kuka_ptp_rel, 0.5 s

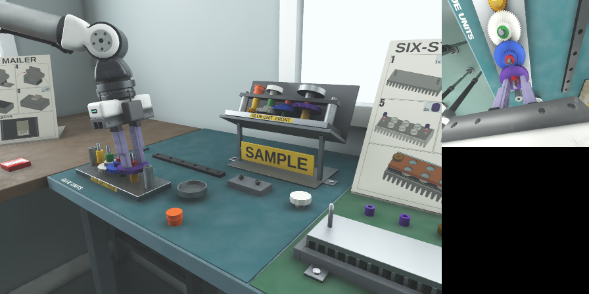R joints -72 106 99 132 78 66 -138, 589 13 62, -2 -14 -99, 99 -14 0, 23. Torso joints 632. Base. Camera 165 -443 269, 82 49 -30, 50 -87 -4

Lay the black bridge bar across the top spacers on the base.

PTP_REL {A1 0.15, A2 3.08, A3 -6.38, A4 -2.69, A5 -6.92, A6 3.86, A7 1.96}
GRIP(33.6)
